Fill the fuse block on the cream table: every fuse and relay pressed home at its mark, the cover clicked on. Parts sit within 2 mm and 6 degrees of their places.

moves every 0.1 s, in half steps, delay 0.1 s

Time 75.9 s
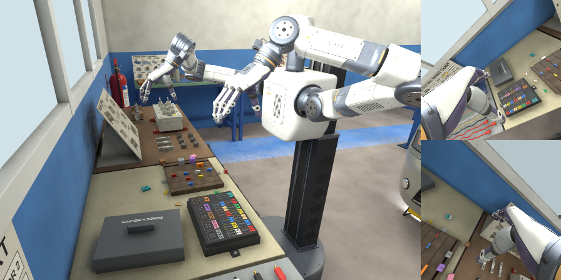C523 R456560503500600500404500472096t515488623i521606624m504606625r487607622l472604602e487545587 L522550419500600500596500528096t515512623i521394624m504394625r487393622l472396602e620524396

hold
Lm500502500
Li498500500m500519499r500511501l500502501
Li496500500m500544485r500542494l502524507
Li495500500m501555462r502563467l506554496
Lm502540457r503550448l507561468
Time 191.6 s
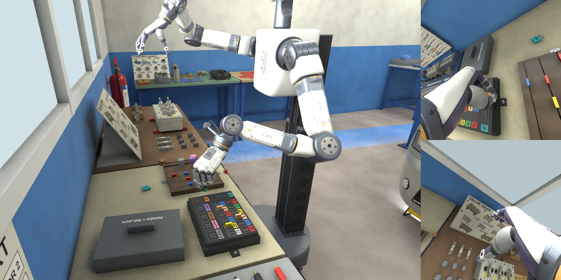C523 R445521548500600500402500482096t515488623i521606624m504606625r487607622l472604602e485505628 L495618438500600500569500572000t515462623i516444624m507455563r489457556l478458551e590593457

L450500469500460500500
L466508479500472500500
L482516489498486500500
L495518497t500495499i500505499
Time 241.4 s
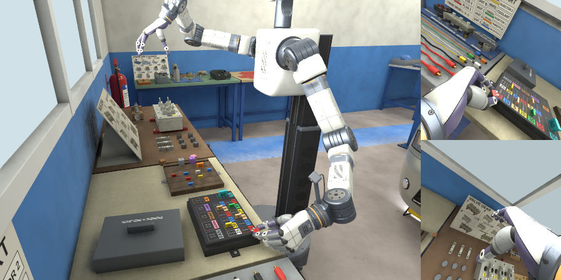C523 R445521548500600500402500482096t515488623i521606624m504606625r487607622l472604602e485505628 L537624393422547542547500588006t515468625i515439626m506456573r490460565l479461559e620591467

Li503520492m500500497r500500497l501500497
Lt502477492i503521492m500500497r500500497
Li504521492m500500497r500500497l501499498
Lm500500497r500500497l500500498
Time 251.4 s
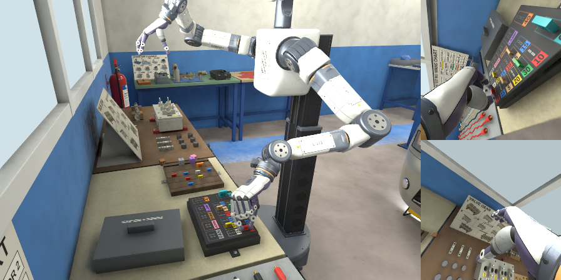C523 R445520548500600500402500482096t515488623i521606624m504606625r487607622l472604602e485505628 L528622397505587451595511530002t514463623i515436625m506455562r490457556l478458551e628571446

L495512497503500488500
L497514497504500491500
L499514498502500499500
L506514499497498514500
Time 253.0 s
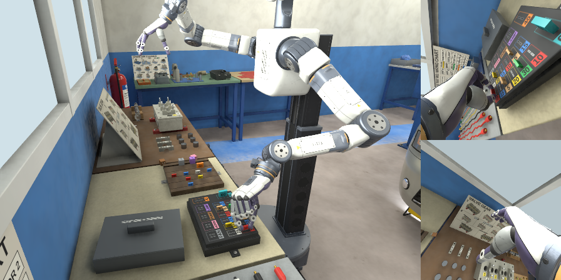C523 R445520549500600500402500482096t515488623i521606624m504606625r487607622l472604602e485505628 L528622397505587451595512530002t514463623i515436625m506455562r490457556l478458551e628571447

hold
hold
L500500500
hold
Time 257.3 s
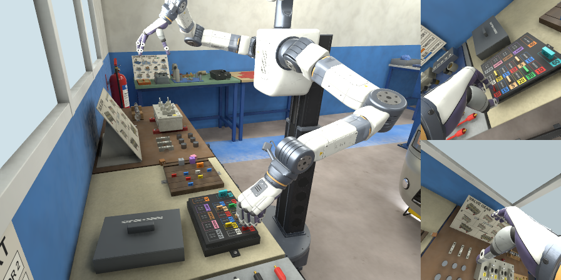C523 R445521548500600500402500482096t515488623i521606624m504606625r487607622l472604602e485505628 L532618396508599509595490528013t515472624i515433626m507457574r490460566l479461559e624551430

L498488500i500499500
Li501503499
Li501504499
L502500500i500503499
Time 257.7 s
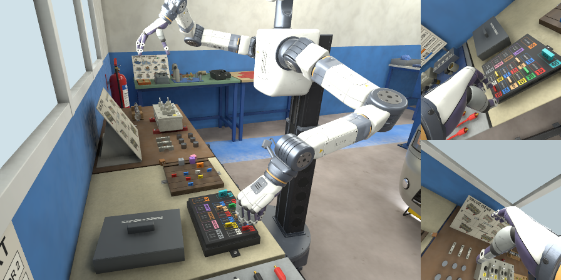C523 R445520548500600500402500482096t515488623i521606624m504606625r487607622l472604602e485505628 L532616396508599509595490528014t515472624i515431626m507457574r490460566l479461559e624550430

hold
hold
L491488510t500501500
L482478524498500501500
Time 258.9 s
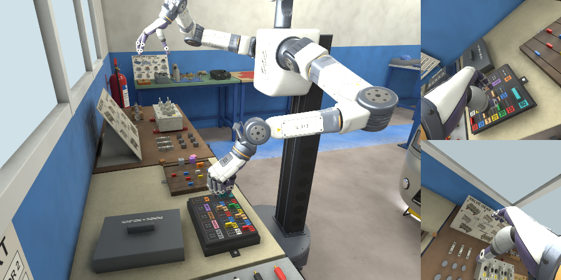C523 R445521548500600500402500482096t515488623i521606624m504606625r487607622l472604602e485505628 L509613427504600504596495528014t515473624i515433625m507457574r490460566l479461559e611549424

L433500591e438562510
L437502584499500504500
L443506575497500503500
L449512568497500503500
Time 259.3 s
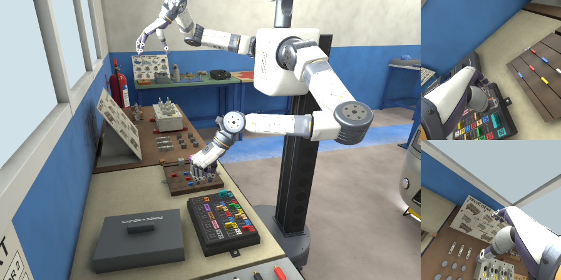C523 R445521548500600500402500482096t515488623i521606624m504606625r487607622l472604602e485505628 L495613444502600502596498528014t515473624i515433625m507457574r490460566l479461559e598563428

L457520558497500503500
L466528545
L475528535498502501500
L482524524
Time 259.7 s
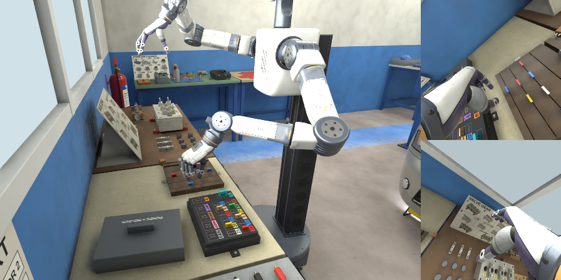C523 R445521548500600500402500482096t515488623i521606624m504606625r487607622l472604602e485505628 L488618454501600500596499528014t515473624i515433625m507457574r490460566l479461559e590574435

L488514514500500502500
L495508505
hold
L500502500
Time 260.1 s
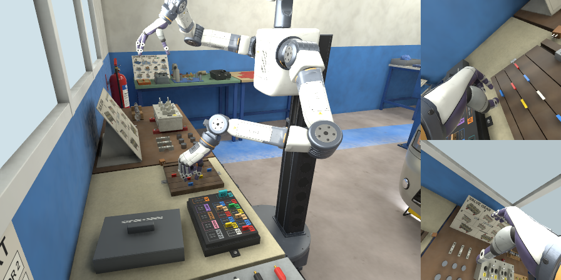C523 R445521548500600500402500482096t515488623i521606624m504606625r487607622l472604602e485505628 L486620456500600500596500528014t515473624i515433625m507457574r490460566l479461559e589576437

hold
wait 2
L500510510499500504500
L497518520498500508500
L497524520496500507500
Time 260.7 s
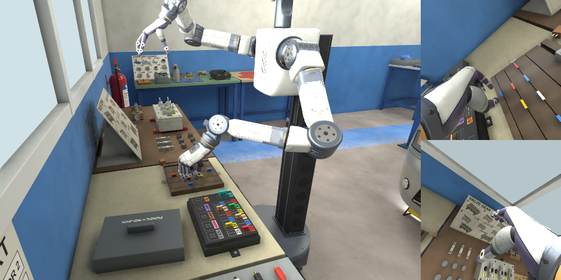C523 R445521548500600500402500482096t515488623i521606624m504606625r487607622l472604602e485505628 L486621457498600500596502528014t515473624i515433625m507457574r490460566l479461559e590578438

L497524512
L499522504500498502500
L500516500
hold
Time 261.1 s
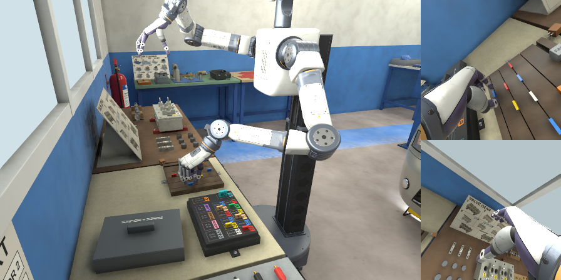C523 R445521548500600500402500482096t515488623i521606624m504606625r487607622l472604602e485505628 L486626459495600498596505529014t515473624i515433625m507457574r490460566l479461559e591580441

hold
L500500500
Lt500496500i500504500
hold
Lt500496500i500504500
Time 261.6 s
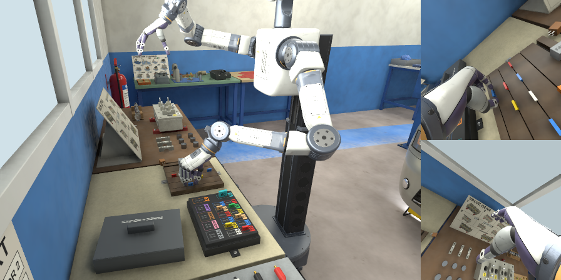C523 R445521548500600500402500482096t515488623i521606624m504606625r487607622l472604602e485505628 L486626459495600498596505529011t515472624i515435625m507457574r490460566l479461559e591580441

Lt500496500i501505500
hold
Lt500498499i500502499
Lt501492497i501508497m500500498r500500498l500500499
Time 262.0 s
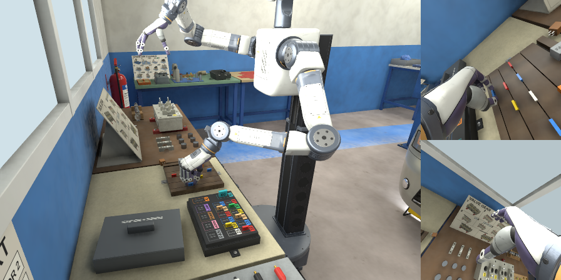C523 R445521548500600500402500482096t515488623i521606624m504606625r487607622l472604602e485505628 L486626459495600498596505529007t515469625i516438626m507457574r490460566l479461559e591580441

Lt501486495i502513495m500500497r500500497l500500497
Lt501485495i502514495m500500497l501500497
Lt501486496m500500497r500500497
Lm500500497r500500497l501499498
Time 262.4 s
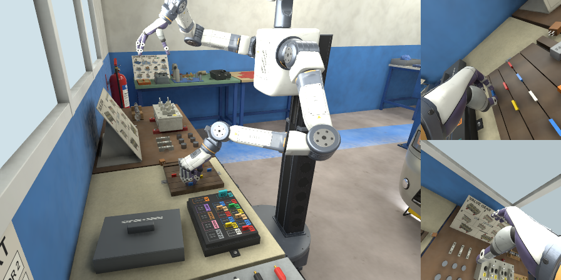C523 R445521548500600500402500482096t515488623i521606624m504606625r487607622l472604602e485505628 L486626459495600498596505529005t515468624i515439625m507456571r490460563l479461557e591580441

Lm500500497l500500498
Lm500500497r500500497l500500498
L500498500m500500497l500500498
L500486500m500500497r500500497l500499498
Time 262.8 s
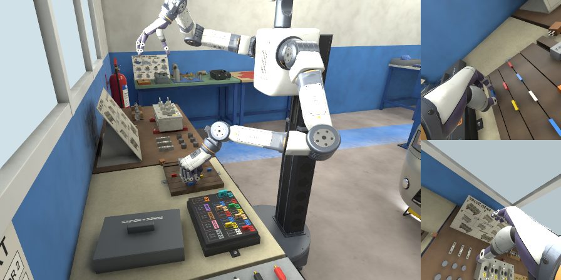C523 R445521548500600500402500482096t515488623i521606624m504606625r487607622l472604602e485505628 L486626459495600498596505529005t515468624i516439625m507456567r491460559l479460554e591580441

L500474498
L507462487m500500497r499499498l500499498
L516456475
L532464454
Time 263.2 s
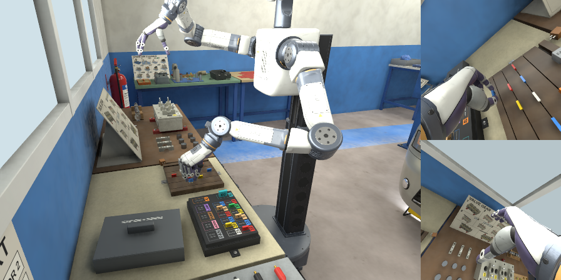C523 R445521548500600500402500482096t515488623i521606624m504606625r487607622l472604602e485505628 L487619457495600498596505529005t515468624i515439625m507456564r490459557l479459552e592576437

L545480435m500499499r500498499l500499499
L552490422
L553494418
L549496423e550416463
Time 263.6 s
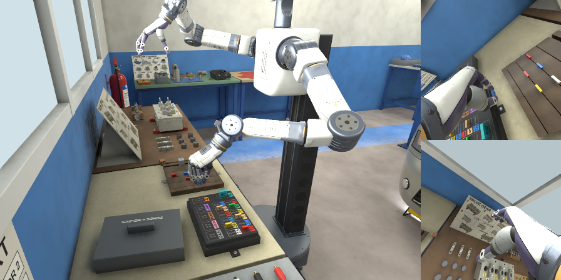C523 R445521548500600500402500482096t515488623i521606624m504606625r487607622l472604602e485505628 L497616442495600498596505529006t515468624i515439625m507455563r490458556l478458551e603562429

L545496431
L539496439500502500500
L533498448
L529502456500500500500
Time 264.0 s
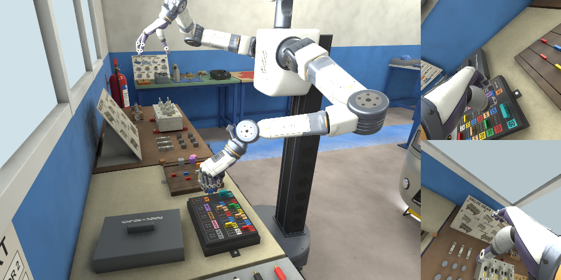C523 R445521548500600500402500482096t515488623i521606624m504606625r487607622l472604602e485505628 L505615429495600499596505528006t515468624i515439625m507455563r490458556l478458551e611548424

L523506464
L513512479
L506516493
L502512500
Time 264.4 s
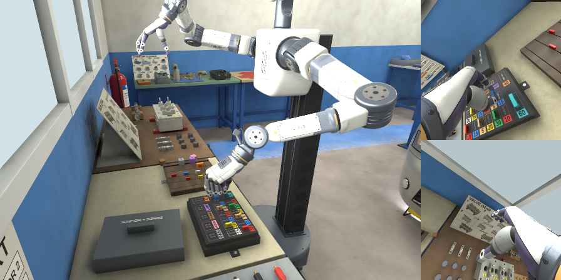C523 R445521548500600500402500482096t515488623i521606624m504606625r487607622l472604602e485505628 L509618424495600499596505528006t515468624i515439625m507455563r490458556l478458551e613546424

L500506500
hold
hold
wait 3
L500504502498498500500
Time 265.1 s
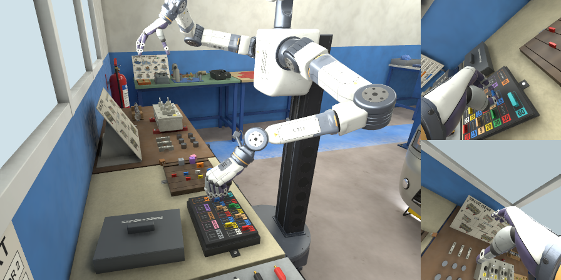C523 R445521548500600500402500482096t515488623i521606624m504606625r487607622l472604602e485505628 L509618424495600499596505528006t515468624i515439625m507455563r490458556l478458551e613546424

L500508502496498499500
L500510502
L500508500
hold
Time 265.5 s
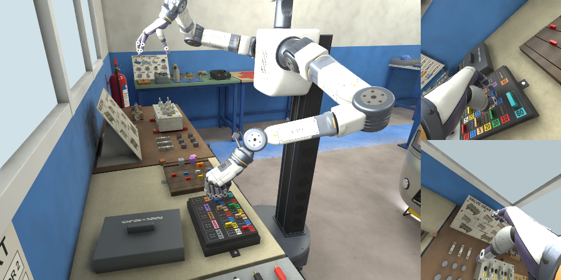C523 R445521548500600500402500482096t515488623i521606624m504606625r487607622l472604602e485505628 L508620424495600497596505529006t515468624i516439625m507455563r490458556l478458551e613549425

hold
hold
hold
L502502500
hold
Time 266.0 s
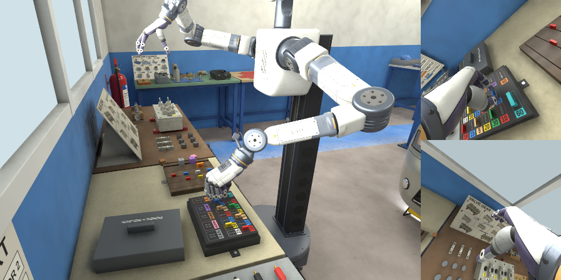C523 R445521548500600500402500482096t515488623i521606624m504606625r487607622l472604602e485505628 L508620424495600497596505529006t515468624i515439625m507455563r490458556l478458551e613549425

hold
L500502500
hold
hold
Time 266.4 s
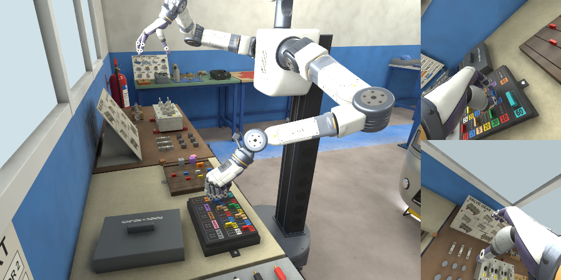C523 R445521548500600500402500482096t515488623i521606624m504606625r487607622l472604602e485505628 L509620424495600497596505529006t515468624i515439625m507455563r490458556l478458551e613549425

L502504500500500502500t503476490i504523490m500500501r500500501l500501501
L502506500t505463482i507535481
L500508500501500496500t506461479i508537478r500499500
L499508498502500490500i509538478l501500500
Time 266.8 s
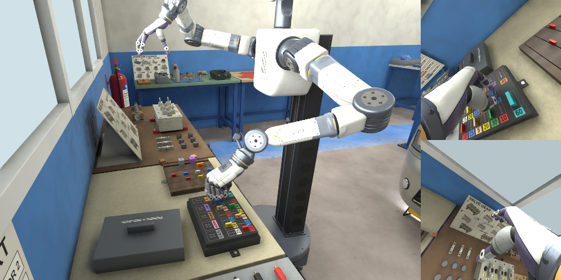C523 R445521548500600500402500482096t515488623i521606624m504606625r487607622l472604602e485505628 L509620425495600497596506529004t516466623i516439625m507455563r490458557l478459552e613549425

Li508538478m500500499
L500508498500500498500
L508510502497500514500
L514510503492500527500
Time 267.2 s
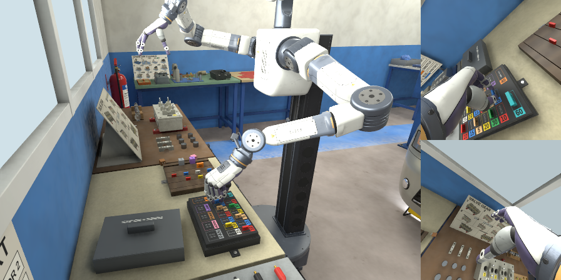C523 R445521548500600500402500482096t515488623i521606624m504606625r487607622l472604602e485505628 L509621424497600497596504528004t516466623i516439625m507455563r490457556l479459551e614549425

L514510501493500521500
L508510500499500506500
L497510497506500485500t505465481i509541476l500499499
L489510495509500471500
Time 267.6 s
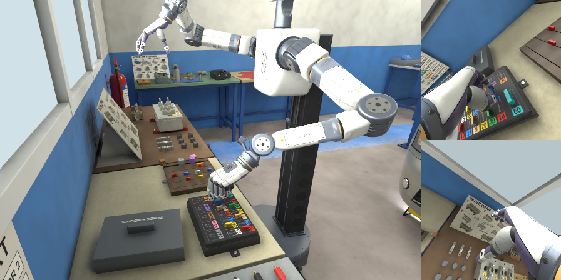C523 R445520548500600500402500482096t515488623i521606624m504606625r487607622l472604602e485505628 L510621425486599494595515528003t516464622i515437625m507455562r490457556l479459551e617552428

L491508494506498477500
L497508495502498492500
L508510500497500512500
L516512502492500525500
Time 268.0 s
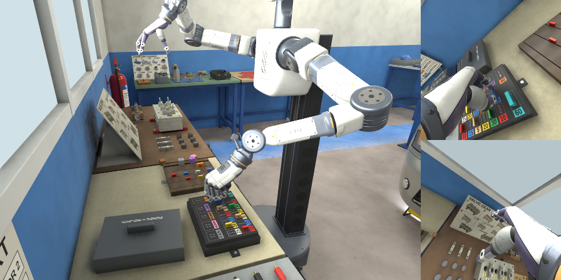C523 R445521548500600500402500482096t515488623i521606624m504606625r487607622l472604602e485505628 L509621425497600497596504529003t516465623i515438625m507455562r490457556l478458551e613549425

L514512501493500521500
L508510500498500508500
L496510499505500487500
L489510495508500473500e439450454
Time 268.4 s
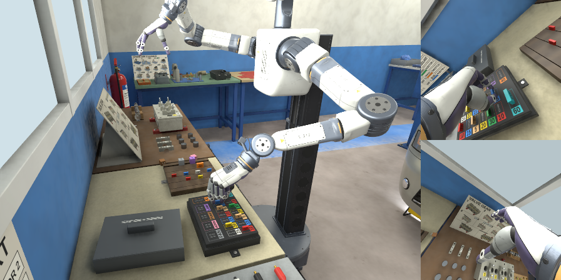C523 R445520548500600500402500482096t515488623i521606624m504606625r487607622l472604602e485505628 L510622425486599494595515528003t516464622i515437625m507455562r490457556l478458551e617552428

L493510494506500477500e449460465
L499510496502498492500e482486489
L506512501497498512500e526524519
L514512503494500525500
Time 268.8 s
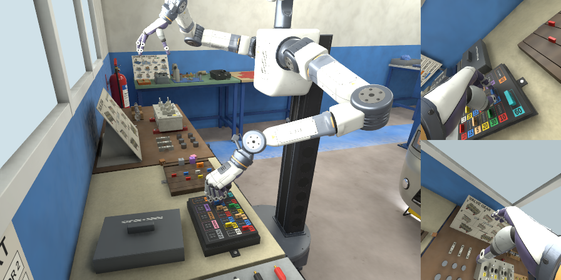C523 R445520548500600500402500482096t515488623i521606624m504606625r487607622l472604602e485505628 L509622425496600497596505529003t516464622i515437625m507455562r490457556l478458551e613548425

L514510501493500521500
L508512500499500506500t505467483i509543475
L496512499503500486500
L489512495508500475500t504469484i510545474
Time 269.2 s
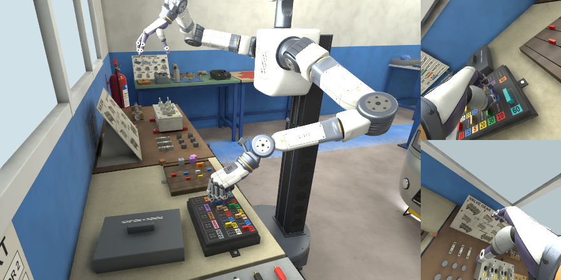C523 R445520548500600500402500482096t515488623i521606624m504606625r487607622l472604602e485505628 L510622425486599494595515528002t516462622i515435625m507455562r490457556l478458551e617551427

L491512494505500479500
L497512495502500492500
L504512499499498506500t505466483i509542476
L508510500497498514500
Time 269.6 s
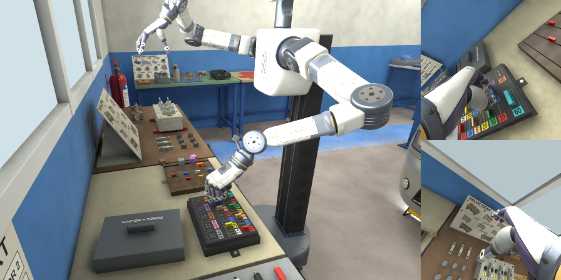C523 R445520549500600500402500482096t515488623i521606624m504606625r487607622l472604602e485505628 L509622425496600497596505528003t516464623i515437625m507455562r490457556l478458551e613547424

L504506499498500508500
L500502498500500500500
L499502498501500496500
hold
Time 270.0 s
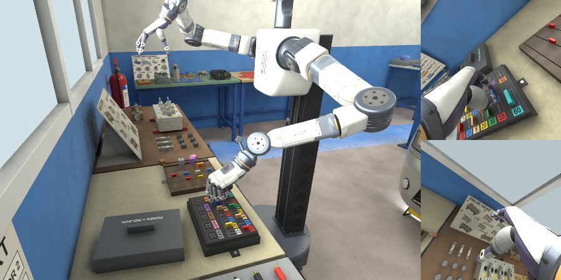C523 R445521548500600500402500482096t515488623i521606624m504606625r487607622l472604602e485505628 L509622425492600496595509529002t516463623i515436625m507455562r490457556l478458551e614548425

hold
Lt503474488i507534484
Lt501491497i502513496
Lt500501500i500499500
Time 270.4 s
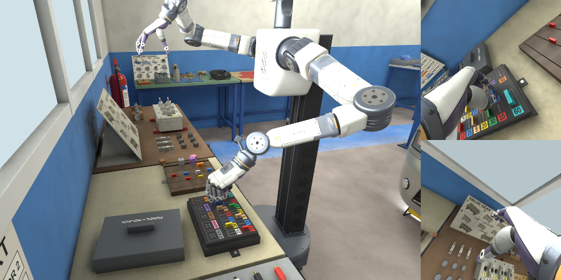C523 R445520548500600500402500482096t515488623i521606624m504606625r487607622l472604602e485505628 L509622425492600496595508529003t516464623i515437625m507455562r490457556l478458551e614548425

Lt500503500i500497500
Li500497500
hold
L498500500
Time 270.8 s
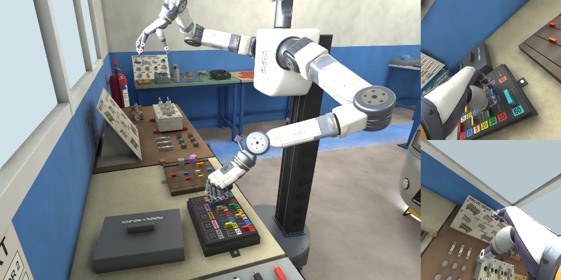C523 R445520548500600500402500482096t515488623i521606624m504606625r487607622l472604602e485505628 L509622424492600496595508529007t516465623i515433625m507455562r490457556l478458551e614548425

L498484500t500502500i500501500
L497464505t500503500i500502500
L486456523500500498500t500501500i500502500e491476487
L474462547t500504501i500501500m500501504r500502503l500502503e472490487
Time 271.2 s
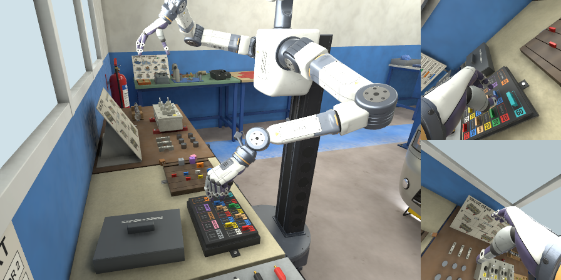C523 R445521548500600500402500482096t515488623i521606624m504606625r487607622l472604602e485505628 L508616426493600496595508529008t516468623i515434625m507455562r490457556l478458551e614545424

L459476568501500496500t500504501m500501506r500501503l500501503e457516492
L451492583503500497500t500504501i500499500m499500506r500502506l501502506e450552504
L445498594503502497500m499500503l500501503e441586521
L441500601503502497500m500500502r500500504e434604536
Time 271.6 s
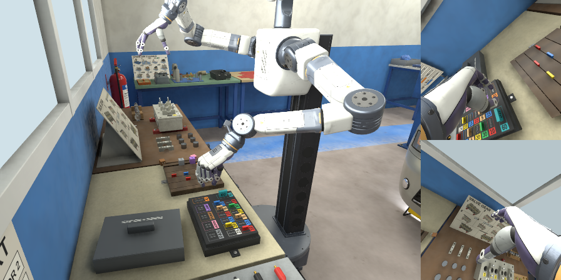C523 R445521548500600500402500482096t515488623i521606624m504606625r487607622l472604602e485505628 L499614442495600498596505529012t516472624i515433625m506456569r490459562l479460556e604555425

L441498599503502497500m500500502r500500502l500500502e426598542
L445500594m500500502r500500502
L451504583501500496500m500500502
L458510572m500500502r500500502l500500502
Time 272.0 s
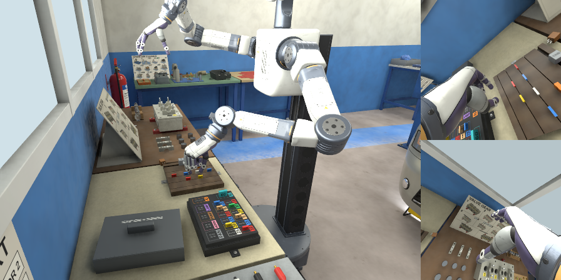C523 R445521548500600500402500482096t515488623i521606624m504606625r487607622l472604602e485505628 L488614462498600499596502528013t516472624i515433625m506457571r490459565l478460558e589573434

L465518561500502498500m500500502r500501501
L471526553502502499500m500500502r500501501
L479526538m500500502l501501501
L485522529
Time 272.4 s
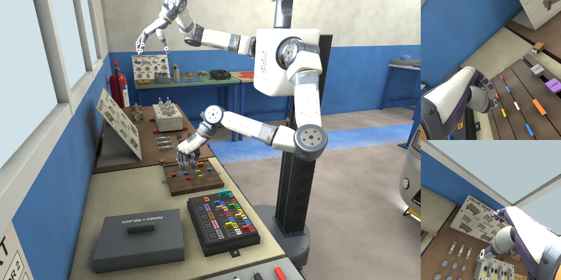C523 R445521548500600500402500482096t515488623i521606624m504606625r487607622l472604602e485505628 L482618473500600500596500528013t516472624i515433625m507457573r490460566l478461560e580581442

L492516517500500500500
L496508509
hold
hold
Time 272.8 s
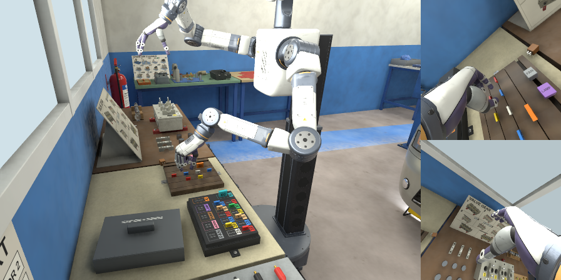C523 R445521548500600500402500482096t515488623i521606624m504606625r487607622l472604602e485505628 L481620475500600500596500528013t516472624i515433625m507457574r490460566l479461560e578583444

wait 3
L496510509500498502500
L494520517499498506500
L496526516496498507500
L498524510
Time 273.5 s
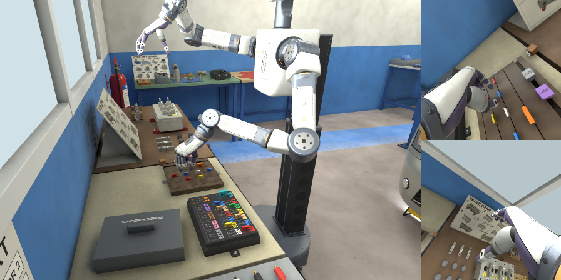C523 R445521548500600500402500482096t515488623i521606624m504606625r487607622l472604602e485505628 L480623477497600499596503528013t516473624i515433625m507457574r490460566l479461560e579585447

L499520504
L500516500
hold
hold
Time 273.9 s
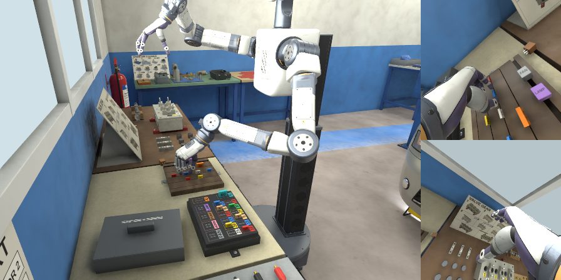C523 R445521548500600500402500482096t515488623i521606624m504606625r487607622l472604602e485505628 L480627478496600498596504529013t516472624i515433625m507457574r490460566l479461560e580586448

hold
Lt499497500i500504500
hold
Lt500497500i500504500
Lt500497500i500504500
